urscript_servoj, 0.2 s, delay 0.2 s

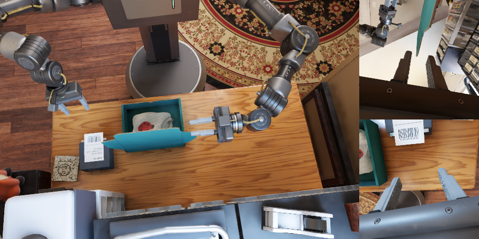R joints 126 56 -116 132 -71 3 -23, 475 -332 178, 28 8 -96, 13 -99 -5, 66. L joints 81 41 -84 85 -7 47 79, 631 89 286, -1 -100 0, 100 -1 0, 27. Torso joints 632. Base. Camera 862 39 1160, -29 1 -96, 12 99 -3
servoj([2.2071, 0.9803, -2.0291, 2.2982, -1.2421, 0.0512, -0.4037]) # right
rq_move(102) # right
servoj([1.4127, 0.7199, -1.4646, 1.4779, -0.1154, 0.8202, 1.3823]) # left
rq_move(193) # left
set_torso([0.632])
set_base([0.000, 0.000, 0.0000])

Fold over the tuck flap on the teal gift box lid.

servoj([2.2083, 0.9801, -2.0287, 2.2975, -1.2428, 0.0531, -0.4040]) # right
servoj([1.4313, 0.6622, -1.5005, 1.4855, -0.0732, 0.7534, 1.4102]) # left
rq_move(200) # left
set_base([0.000, 0.000, 0.0004])
